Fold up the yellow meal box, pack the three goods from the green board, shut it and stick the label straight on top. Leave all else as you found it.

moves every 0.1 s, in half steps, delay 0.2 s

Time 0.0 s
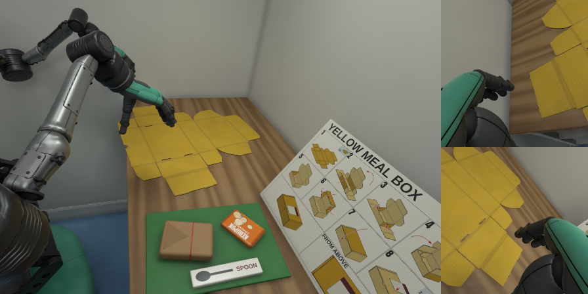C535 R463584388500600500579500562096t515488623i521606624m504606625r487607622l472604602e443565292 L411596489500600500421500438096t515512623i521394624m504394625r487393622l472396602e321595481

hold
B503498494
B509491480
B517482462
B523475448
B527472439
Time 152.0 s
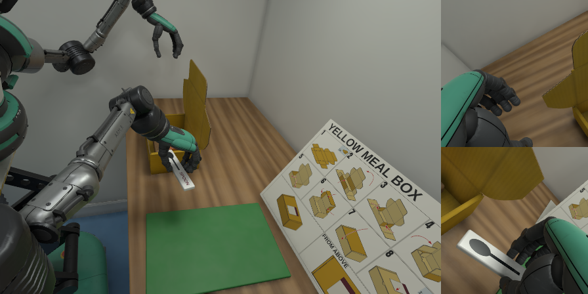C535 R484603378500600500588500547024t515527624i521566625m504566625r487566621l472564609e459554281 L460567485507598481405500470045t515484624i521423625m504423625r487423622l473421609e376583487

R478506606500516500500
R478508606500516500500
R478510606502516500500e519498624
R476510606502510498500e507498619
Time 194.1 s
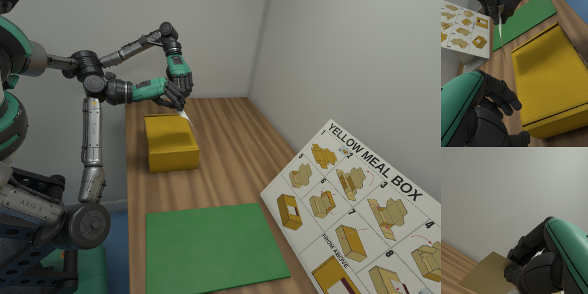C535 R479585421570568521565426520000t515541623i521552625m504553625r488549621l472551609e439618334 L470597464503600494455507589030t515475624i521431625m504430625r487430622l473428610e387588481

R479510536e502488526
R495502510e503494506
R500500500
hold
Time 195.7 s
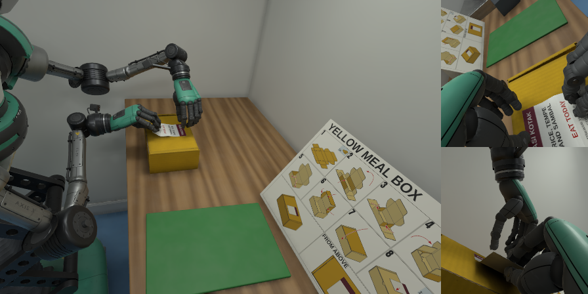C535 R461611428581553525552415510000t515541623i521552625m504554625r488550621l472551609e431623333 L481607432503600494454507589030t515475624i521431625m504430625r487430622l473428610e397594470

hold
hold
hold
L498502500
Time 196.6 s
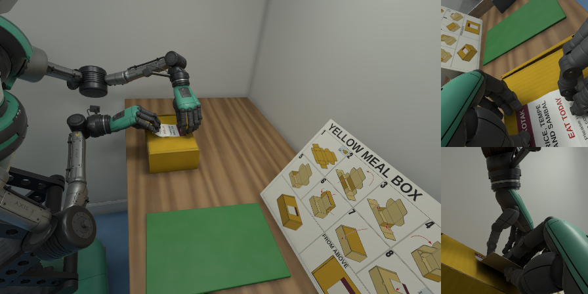C535 R461611428581553525552415510000t515541624i521552625m504554625r488550621l472551609e431623333 L481611432504600494454507589029t515475624i521431625m504430625r487430622l473428610e396597469

hold
L500522500t500501501
hold
Lt500502501
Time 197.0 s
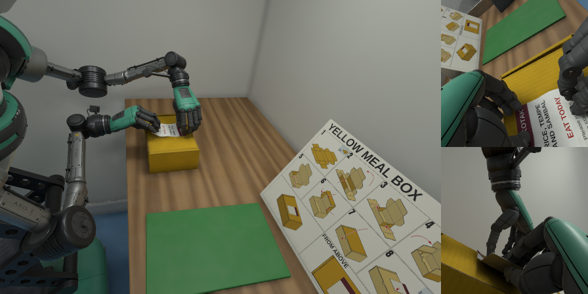C535 R461611428581553525552415510000t515541624i521552625m504554625r488550621l472551609e431624333 L481612432504600494454507589029t515475624i521431625m504430625r487430622l473428610e396597469

hold
hold
R502496500t500505498i500495498m500498499 Lt500503502
R500494500t500501500i500499500m500499500
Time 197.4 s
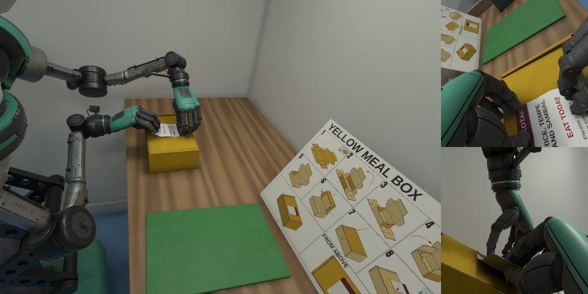C535 R461611428581553525552415510000t515541624i521552625m504554625r488550621l472551609e431624333 L481612432504600495454506589029t515475624i521431625m504430625r487430622l473428610e396597469

R488494497t500499500i500501500m500501500r500501500l500501500
R475496492t500499500i500502500m500502500r500502500l500502500
R459496488t500499499i500503500m500503500r500503500l500503500 Lt499504501
R449496485t499499499i500503500m500503500r500503500l500503500
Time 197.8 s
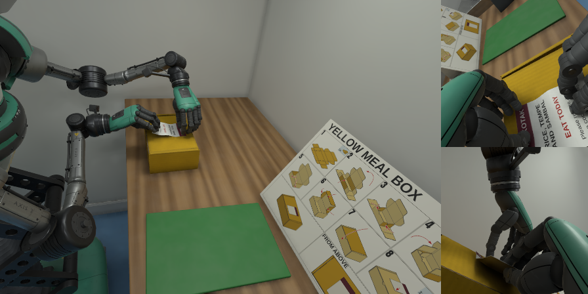C535 R460610427581553525552415510000t515539624i521552626m504554625r488550621l472551609e430624332 L481611431504600495454506589029t517474625i521431625m504430625r487430622l473428610e396597469

R445494485t499495499i500507500m500506500r500509500l500506500 Lt493504500
R451496487t499494500r500509501l500508500 L502522502t492505500
R472500493t500493500i500505500l500508500e494502503 Lt493505500
Rt500495500l500506500 Lt493505500
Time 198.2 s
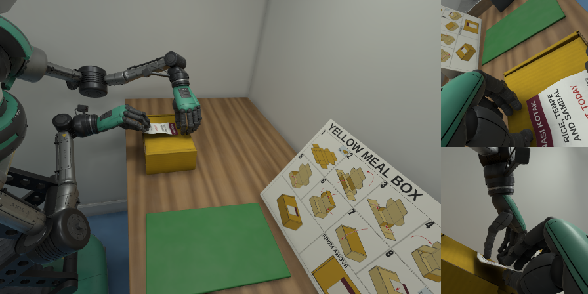C535 R451610425581553525552415510006t515536624i521556625m504558625r488555621l472555609e427626332 L481611431503600495454506589029t518474625i521431625m504430625r487430622l473428610e396597469

hold
L504522502t492505501
Rt500499501 Lt491505501
Rt500500501
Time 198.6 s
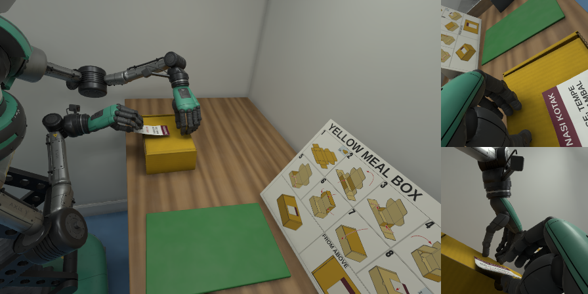C535 R447610424581553525552415510017t515529624i521561625m504562625r488561622l472564609e426626332 L481612431503600494454506589029t518475624i521431625m504430625r487430622l473428610e396597469

R506502503t501501501 L504524504t491505501
R508504503t501502500 Lt490506501
hold
Rt500502500
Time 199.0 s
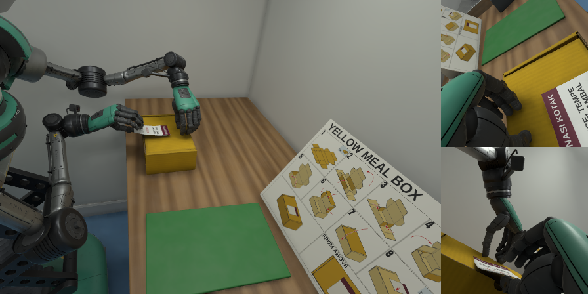C535 R447610424581553525552415510018t515529625i521561625m504562625r488561622l472564609e427626332 L481611431503600494454506589029t517475624i521431625m504430625r487430622l473428610e396597469

L506524505t490506500
Lt489507500
Rt500501500
R498506498498500502500
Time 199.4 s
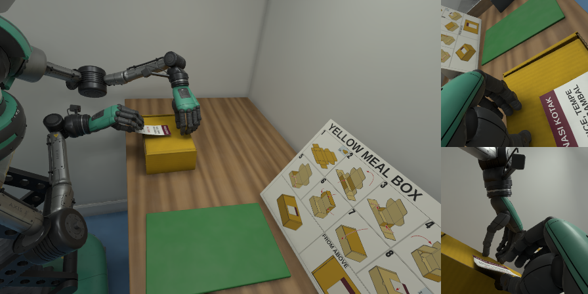C535 R448610424581553525552415510016t515531625i521561625m504562625r488561622l472564609e427626332 L481611431503600495454506589029t517475625i521431625m504430625r487430622l473428610e396597469

R484522482493498509500 Lt488507500
R473540469490496517500
R483554470488494521500
R500556482488496521500 Lt489507500
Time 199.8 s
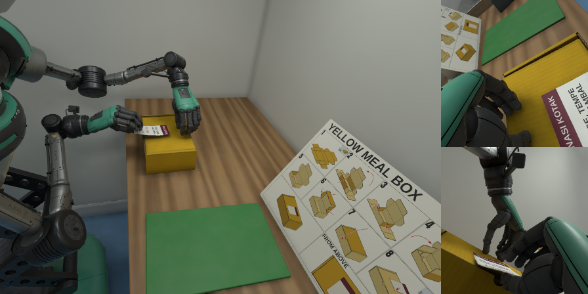C535 R445613421579557524555418513015t515532625i521561625m504562625r488561622l472564609e425627329 L481611431503600494454506589030t517475624i521431625m504430625r487430622l473428610e396597469

R520550496490498519500t499499499
R528540505493498515500e505498490
R522522506
R512508503500500504500t500499500i500499500 Lt491507500
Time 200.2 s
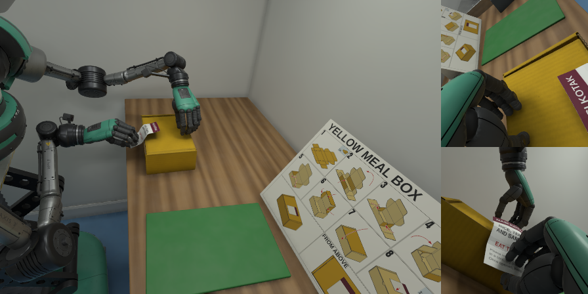C535 R444623417570568522565426520016t515531625i521562626m504562625r488561622l472564609e423628324 L481611431503600495454506589030t514476624i521431625m504430625r487430622l473428610e396597469

Rt501505499i500497499r500497500l500495500
Rt501511498i500495499m500499500 Lt493507500
R504498502500500498500t501516496i500493498m500498499 Lt494507500
R502490502501500494500
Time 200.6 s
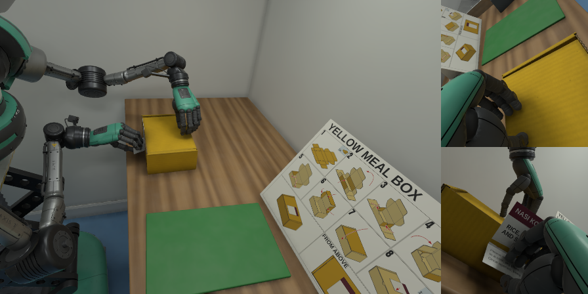C535 R446626418567571521568429521016t515530624i521560625m504562625r488559622l472561609e424628323 L481611431504600495454506589030t512476624i521431625m504430625r487430622l473428610e396597469

R500484500503500488500t501508498m500498500r500499500l500499500 Lt499507501
R500482500506500482500t501502499i499498499r500499500 Lt500506501
R500484500506500480500t500497502i500499500r500498500l500498500 Lt501506502
R504490502505500484500i500501501 L502524504t501506502
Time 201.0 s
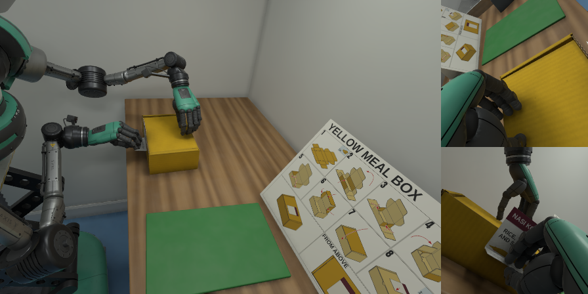C535 R446623417572566522563425520001t516542622i521556624m504559624r488557621l472559609e425628323 L481612431504600495454506589030t510476623i521431625m504430625r487430622l473428610e396597469

R510498505503500490500t500496501 Lt502506502
R516502505t500495501i500504501m500501501r500501500
R516502505500500498500t499493501i500505501m500502501r500507500l500506500 Lt503507502
Rt499492502 Lt504507502
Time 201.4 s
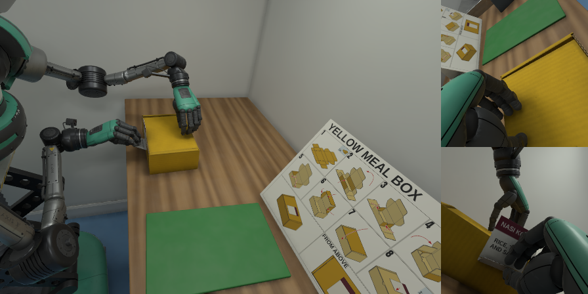C535 R447621418578558524555418517005t515538623i521557625m504559624r488555621l472557609e426627323 L481611431504600495454506589030t511475624i521431625m504430625r487430622l473428610e396597469

Rt499492502l501506500 Lt505507502
Rt500493502m500501500 Lt506507501
R504502502l500501500 Lt506507501
Rt500496501 Lt507507501
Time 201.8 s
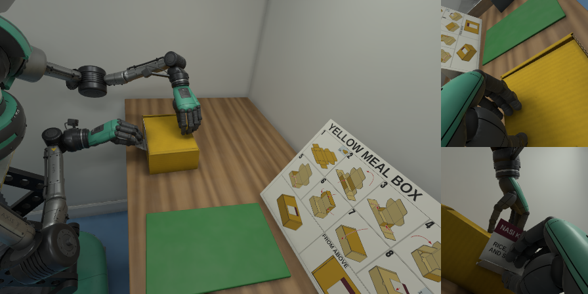C535 R447620418578557525554418517014t515532624i521561626m504561625r488562621l472563609e426627323 L481611431504600495455507589030t511475625i521431625m504430625r487430622l473428610e396597469

hold
Rt501500500 Lt507507502
Rt500503500 Lt507506502
Rt500504499 Lt507506501
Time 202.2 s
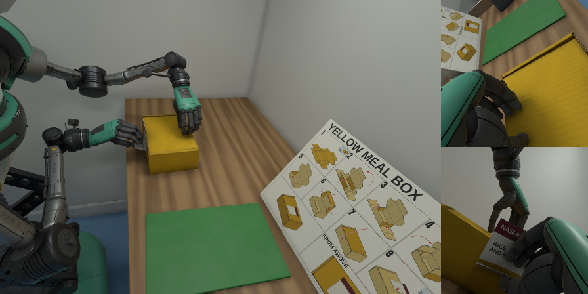C535 R448620418578557524555418517019t515528625i521561626m504561625r488562621l472564609e426627323 L482611431504600495455506589030t513476624i521431625m504430625r487430622l473428610e396597469

R500504500503498492500 Lt507506501
R496510500506498482500 Lt508506501
R496514500508498479500t500501500
R496514500508498479500
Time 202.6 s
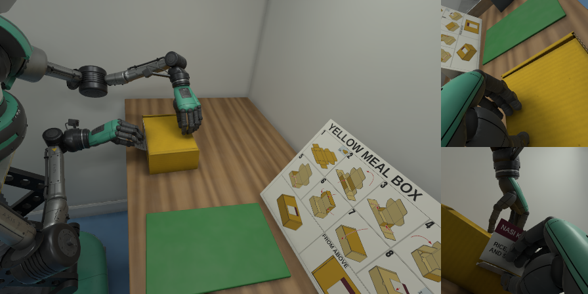C535 R448621418580554526551416516015t515532624i521561626m504561625r488562621l472564609e427627323 L482611431504600495455506589030t514476624i521431625m504430625r487430622l473428610e396596469

hold
R500504500500500496500 Lt508506502
hold
R500502502500500500500
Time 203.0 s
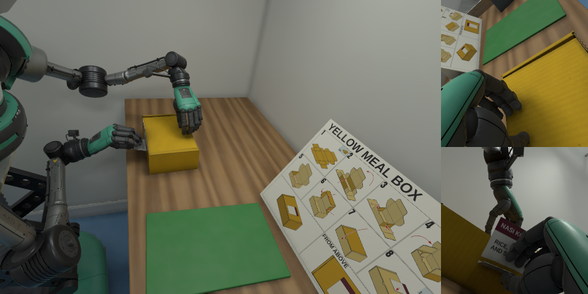C535 R447622418586543529541410513015t515532625i521561626m504561625r488562621l472564609e427627322 L482611431504600495455506589030t514476624i521431625m504430625r487430622l473428610e396596469

R502500502 Lt509506501
hold
hold
hold
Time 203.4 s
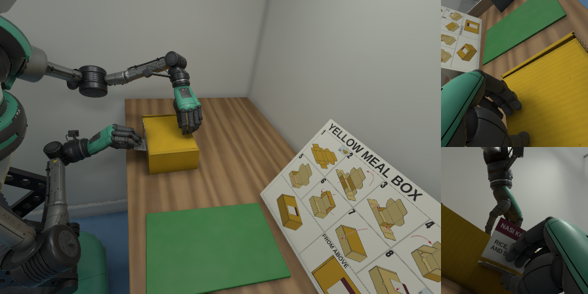C535 R447622418586542529540409513014t515532625i521561626m504561625r488562621l472564609e427627322 L482611432504600495455506589030t514475624i521431625m504430625r487430622l473428610e396596469

R500500500
hold
Lt509506501
hold
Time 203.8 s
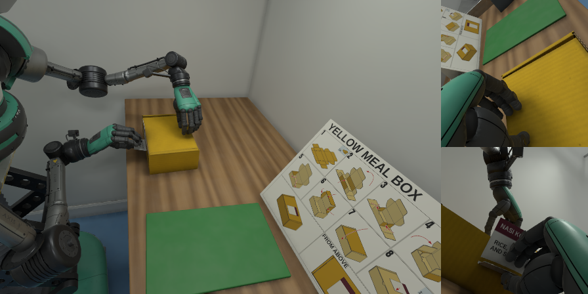C535 R447622418586542529540409513014t515532625i521561626m504561625r488562621l472564609e427627322 L482611432504600495455506589030t514476624i521431625m504430625r487430622l473428610e396596469

hold
R502506502500500498500
R504512502500500496500 Lt510505502
R508510503500500496500
R512506505
R516502505500500498500
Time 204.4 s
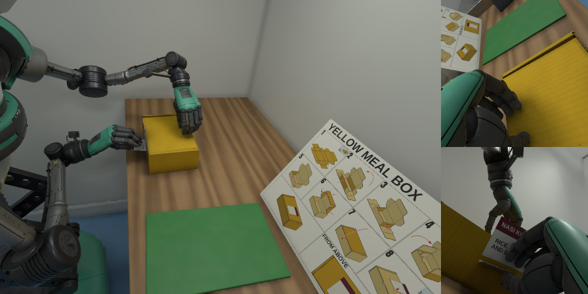C535 R447623418587541529539409513014t515532625i521561626m504561625r488562621l472564609e427627322 L482611432504600495455506589030t515476624i521431625m504430625r487430622l473428610e396596469

R514502505
Lt510506501
R504500502502500500500
Rt500503500i500497500m500497500r500498500l500497500
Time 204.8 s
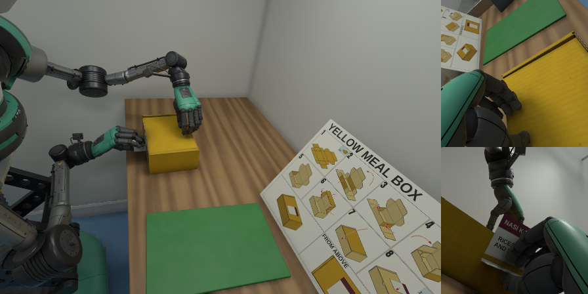C535 R450624419587539529537408513014t515532625i521561625m504561625r488562621l472564609e428626322 L482611432504600495455506589030t515475625i521431625m504430625r487430622l473428610e396596469

R504500500500500500500t500506500i500495500m500495500r500495500l500494500
Ri500495500m500495500
Rt500506500i500495500m500495500r500495500l500494500
Rt500505500i500494500m500495500r500495500l500494500
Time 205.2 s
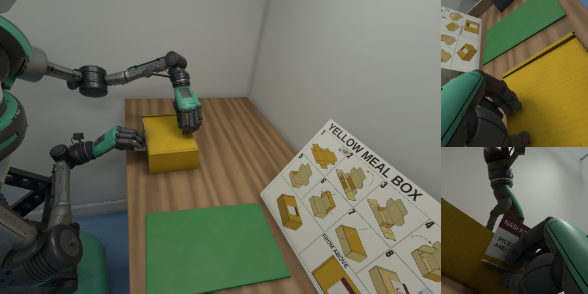C535 R450624419587539529537408512007t515536625i521557626m504558625r488559622l472560609e428626322 L482611432504600495455506589030t515475625i521431625m504430625r487430622l473428610e396596469

Rt500505500m500495500r500495500
Rt500506498i500497499m500498499r500493500l501495500
Rt501511495i499495497m500498498
Rt502515493i499494496m501496497 Lt510506500
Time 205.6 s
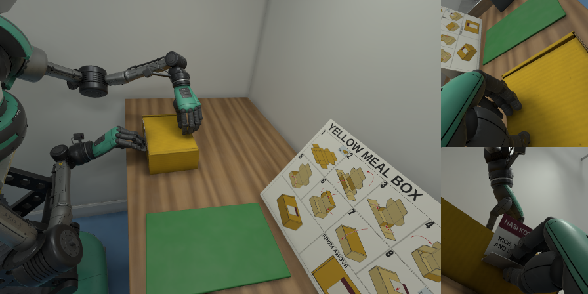C535 R450624419587539529537408512000t515540625i521552626m504554626r487553622l472553609e428626322 L482611432504600495455506589030t515475625i521431625m504430625r487430622l473428610e396596469

Rt502514495
Ri500492497r500499500l500499500
R500500502t501512496
R494492499500500498500
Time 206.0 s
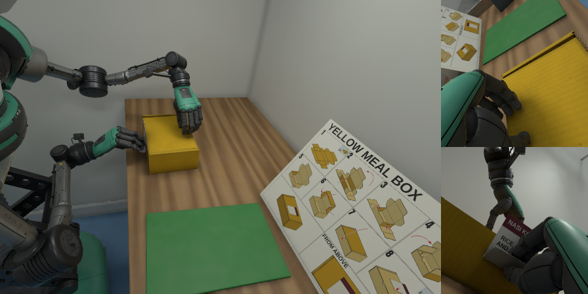C535 R450624419587539529537408512000t515542624i521553625m504554625r487548622l473550610e428626322 L482612432504600495455506589030t515476624i521431625m504430625r487430622l473428610e396596469

R488484497500500496500 Lt510505502
R486478495502500496500
R486478495502500496500e506496505
R486474495500500496500 Lt510505502
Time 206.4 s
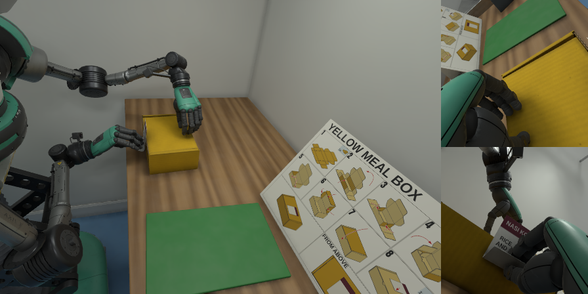C535 R448621419588537529536407512000t515542624i521553625m505554625r487548622l473549610e428626322 L482612432504600495455507589030t515476624i521431625m504430625r487430622l473428610e396596469

R488468497
R488468497500500498500
R490466497
R494464497500500502500
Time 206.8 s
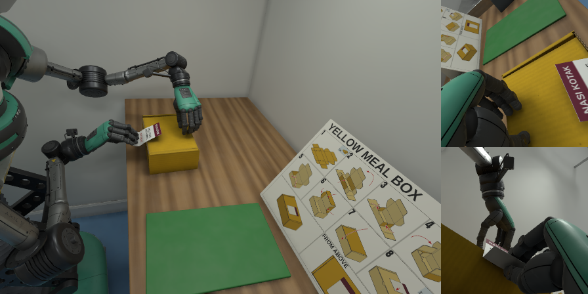C535 R446616418589536530534407511000t515542624i521553625m505554625r487548622l473549610e429626322 L482611432504600495455507589030t515475624i521431625m504430625r487430622l473428610e396596469

R500460500500502504500
R504456500497500508500
R506454501495500514500e505498514
R510450503494500518500e504498522
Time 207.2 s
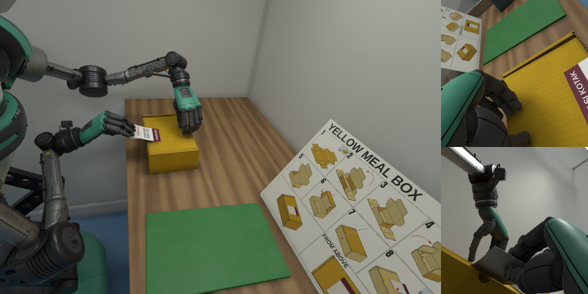C535 R444607417588537529535407511000t515542624i521553625m505554625r487548622l473549610e429626324 L482611432504600495455506589030t515475624i521431625m504430625r487430622l473428610e396596469

R516446505494500520500e499498528
R529446509492500521500e499494532
R535450511492500521500e501492536
R525470508495500516500 L496524500
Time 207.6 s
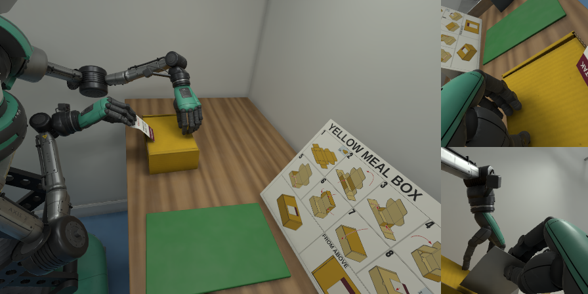C535 R446597418582550527547413515000t515542624i521553625m505554625r487548622l473549610e429625330 L482611432504600495455506589030t515475625i521431625m504430625r487430622l473428610e396596469

R510490503
Lt510506500
hold
L496522498
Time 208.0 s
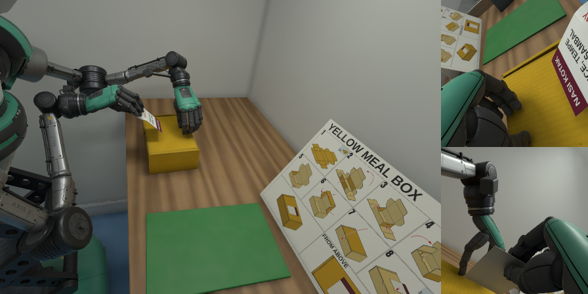C535 R450592419577558525555418518000t515542624i521553625m505554625r487548622l473549610e429625333 L482611432504600495455506589030t515475625i521431625m504430625r487430622l473428610e396596469

L498506500
R504500504 L498490504
R523494512501498508500 L492466525498496500500t505503501
R542488520501496514500 L481446550498494500500t495498501
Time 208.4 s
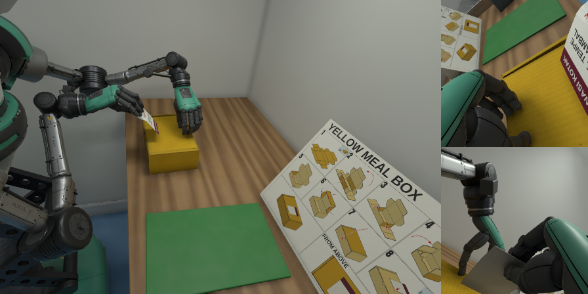C535 R450592419578558526555418518000t515542624i521553625m505554625r487548622l473549610e429625333 L482612432503600495455506589032t519477624i521431625m504430625r487430622l473428610e396596469

R552490523498496518500 L474452568t492496500
R554494525498496518500 L471466578t492496499
R554502525499496512500e515488509 L470480584
R552508523e520488504 L474488580t498499500
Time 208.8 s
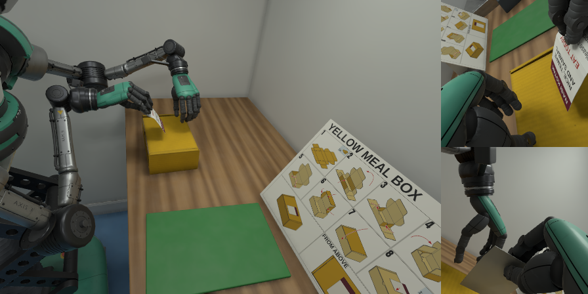C535 R458591423571565527562424520000t515542624i521553625m505554625r487547622l473549610e430623336 L478602443503600494452507588032t518478625i521431625m504430625r487430622l473428610e393592475

R552514523e516492499 L485496551
R546516520502500500500e510494499
R529512513
L498500498
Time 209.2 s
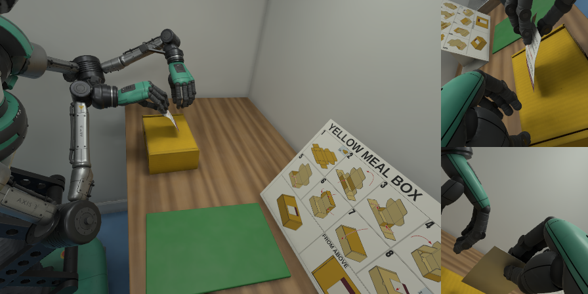C535 R469593428568568527565427521000t515542624i521553625m505554625r487547622l473549610e433621337 L474600456503600493452507588030t515476625i521431625m504430625r487430622l473428610e389591478

hold
hold
R500500500
hold
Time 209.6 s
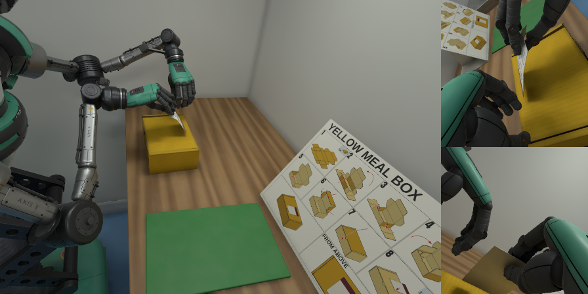C535 R472594429568568528565427520000t515542624i521553625m505554625r487547622l473549610e433621337 L473600456503600494453507588030t515476625i521431625m504430625r487430622l473428610e389590478

hold
R498500498t502511496i499491497m500495498
hold
R498500500
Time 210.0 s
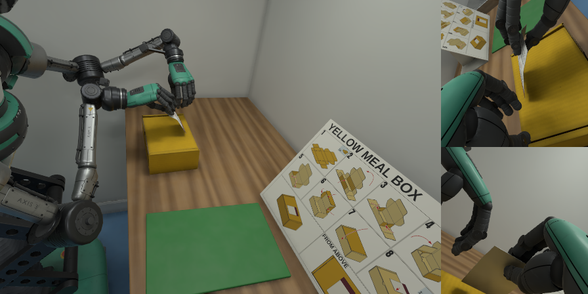C535 R472594429568568528565427520000t515542624i521553625m505554625r487547622l473549610e433621337 L473600456503600494452507588030t515476625i521431625m504430625r487430622l473428610e389590478

hold
hold
R508512503
R512526505
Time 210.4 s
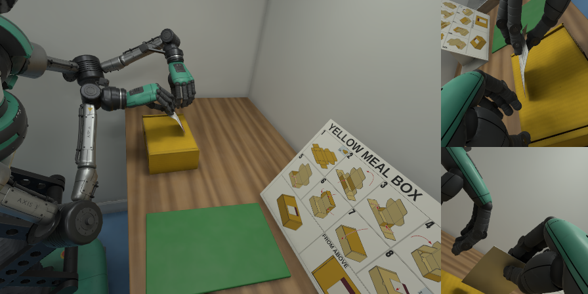C535 R472594429568568528565427520000t516542624i521553626m504553625r487547622l473549610e433621337 L473600456503600494452507588030t515476625i521431625m504430625r487430622l473428610e389590478

R498532500500502496500
R477530492503500490500 L503500492
R467530489505500486500 L510500457
R469534489505500486500 L518500419500502500500
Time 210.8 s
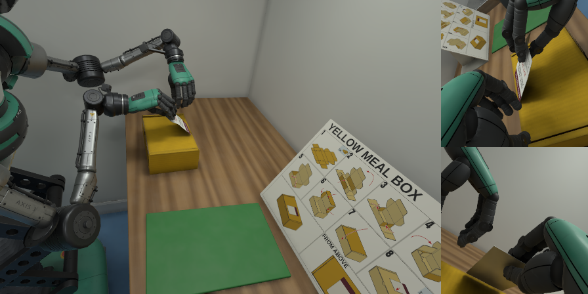C535 R471599429570566528563425519000t516542624i521553626m504553625r487547622l473549610e432623334 L474600455503600494452507588030t515476625i521431625m504430625r487430622l473428610e389591478

R475538492503500488500 L521504404
R481540492503500488500 L517510409
R484540497505500488500e500504480 L510520419
R488538499505500488500 L503530430
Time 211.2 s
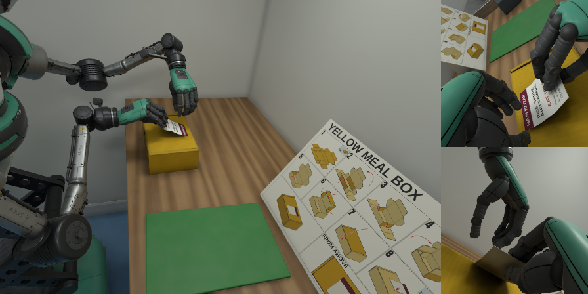C535 R466606428575559530556419517000t516542624i521553626m504553625r487547622l473549610e430625329 L477601440503600494453507588030t515476625i521431625m504430625r487430622l473428610e393592474

R494522499 L498536454
L494538477
L495524493
R500500500
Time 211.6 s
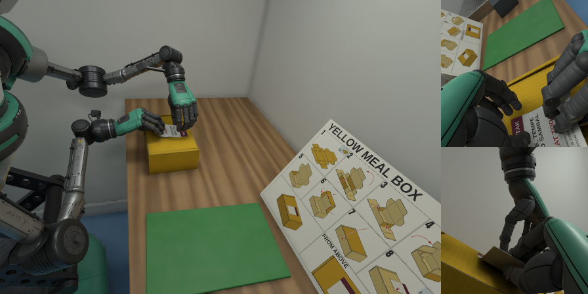C535 R464612427579553532551415515000t516542624i521553626m504553625r487547622l473549610e429626326 L477608427503600494453507588030t515476625i521431625m504430625r487430622l473428610e394598470

L500500500
hold
L500502500
L500510500
L500520500
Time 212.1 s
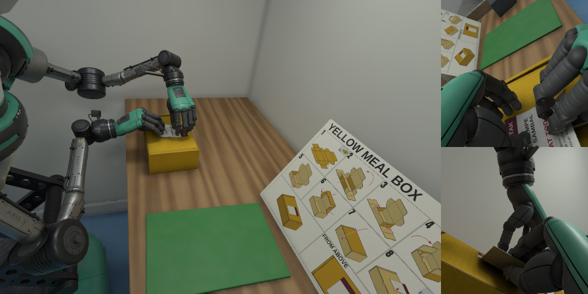C535 R464612427579553531551415515000t516542624i521553626m504553625r487547622l473549610e429626326 L477610427503600494453507588030t515476625i521431625m504430625r487430622l473428610e394599470

L498520500
L498520500
L500522500
L500522500
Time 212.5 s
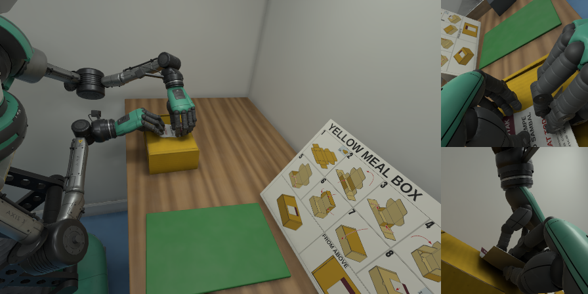C535 R464612427579553531551415515000t516542624i521552626m504553625r487548622l473549610e429625326 L477611427504600494453507588029t515475624i521431625m504430625r487430622l473428610e393599470

hold
Lt499502501
L500522498
hold
